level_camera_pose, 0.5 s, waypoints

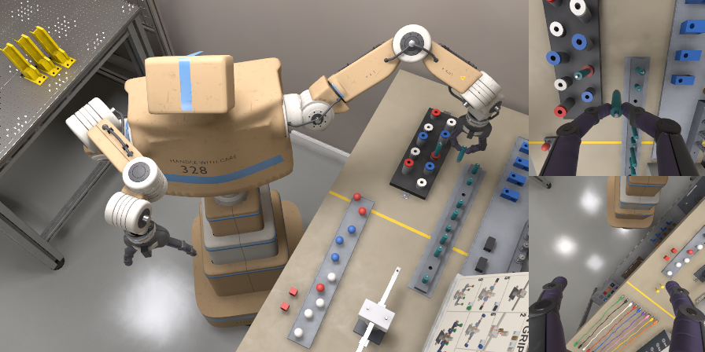R -331 1108 427, 0 100 0, 99 0 12, 126, tips 0 -74 146, 0 74 147. L 472 1346 825, 1 100 -1, 89 -1 -46, 8, tips 0 12 146, 0 -13 146. Base. Camera 2365, -7 87 49, 100 8 0
R417777357500600500599500512126t500500500i500500500 L618836456501600499589499454008t500500500i500500500 B500500500

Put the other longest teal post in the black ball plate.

L608833491500600500589500454000t500480490i500530483
